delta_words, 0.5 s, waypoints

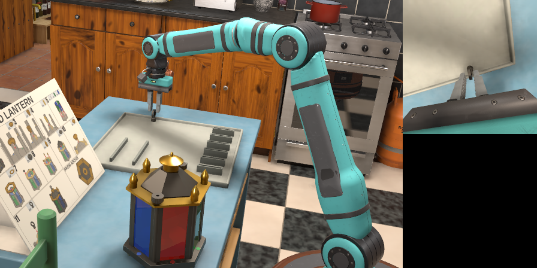R -111 673 1765, 0 100 0, -96 0 27, 18. Camera 731, 3 39 92, 100 -8 0

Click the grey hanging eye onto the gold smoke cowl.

R down 20 tipaway 0
